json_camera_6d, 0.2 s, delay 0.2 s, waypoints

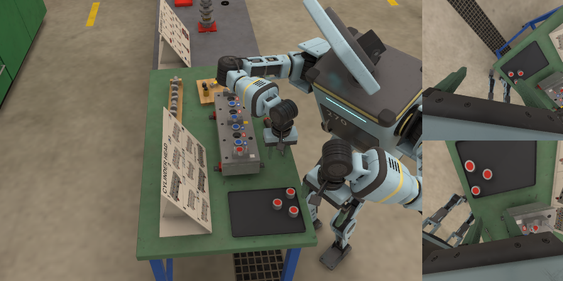R 242 53 1367, 3 69 72, -100 7 -2, 45. L 306 186 1040, 4 69 72, -63 -55 55, 110. Base. Camera 1229, -4 -69 -72
{"right": {"position": [0.242, 0.053, 1.367], "rotation": [0.071, 0.720, -0.691, -0.997, 0.075, -0.024], "gripper": 0.045}, "left": {"position": [0.306, 0.186, 1.040], "rotation": [-0.776, 0.476, -0.413, -0.629, -0.546, 0.553], "gripper": 0.110}, "base": [0.000, 0.000, 0.000]}

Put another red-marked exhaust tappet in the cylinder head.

{"right": {"position": [0.279, 0.094, 1.368], "rotation": [0.074, 0.721, -0.689, -0.996, 0.082, -0.021], "gripper": 0.045}, "left": {"position": [0.306, 0.185, 1.039], "rotation": [-0.776, 0.476, -0.414, -0.629, -0.545, 0.553], "gripper": 0.110}, "base": [0.000, 0.000, 0.000]}
